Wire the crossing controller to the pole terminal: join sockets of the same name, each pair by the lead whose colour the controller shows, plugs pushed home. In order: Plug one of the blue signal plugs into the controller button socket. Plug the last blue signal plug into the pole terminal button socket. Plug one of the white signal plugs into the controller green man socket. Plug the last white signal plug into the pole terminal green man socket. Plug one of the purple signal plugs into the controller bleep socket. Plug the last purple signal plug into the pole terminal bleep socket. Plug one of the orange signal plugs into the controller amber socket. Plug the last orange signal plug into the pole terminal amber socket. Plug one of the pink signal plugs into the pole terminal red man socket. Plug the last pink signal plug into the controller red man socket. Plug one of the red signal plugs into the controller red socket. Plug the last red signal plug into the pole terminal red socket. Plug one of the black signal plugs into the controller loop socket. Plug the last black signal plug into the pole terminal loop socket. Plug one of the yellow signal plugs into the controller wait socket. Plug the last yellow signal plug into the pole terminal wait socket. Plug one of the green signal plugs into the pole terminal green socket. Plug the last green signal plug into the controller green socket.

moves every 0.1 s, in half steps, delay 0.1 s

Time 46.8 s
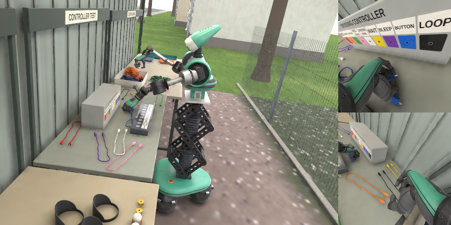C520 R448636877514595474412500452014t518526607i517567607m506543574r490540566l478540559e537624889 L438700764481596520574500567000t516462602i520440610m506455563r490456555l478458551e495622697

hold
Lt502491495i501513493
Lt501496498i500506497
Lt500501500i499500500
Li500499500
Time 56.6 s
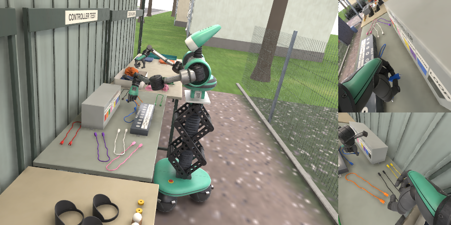C520 R448636877514595474412500452014t518526607i517567607m506543574r490540566l478540559e537623889 L439682770480597510498490599001t518465606i519442607m506455563r490457556l478458551e492621720

hold
hold
hold
hold
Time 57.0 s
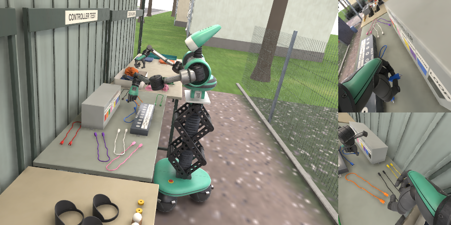C520 R448636877514595474412500452014t518526607i517567607m506543574r490540566l478540559e537623889 L439682770480597510498490599001t518465606i519442607m506455563r490457556l478458551e492621719

hold
hold
hold
hold
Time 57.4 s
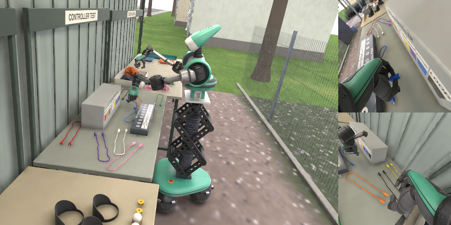C520 R448636877514595474412500452014t518526607i517567607m506543574r490540566l478540559e537623889 L439682770480597510498490599001t518465606i519442607m506455563r490457556l478458551e492621719

hold
hold
L492500500500498502500
L484502500502496504500
L470504501502494506500
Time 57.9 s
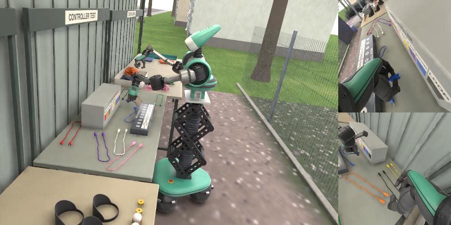C520 R448636877514595474412500452014t518526607i517567607m506543574r490540566l478540559e537623889 L438682770479597510498490599001t518465606i519442607m506455563r490457556l478458551e492621720

L462506503502494506500
L464506503502494506500
L472504503
L480500501
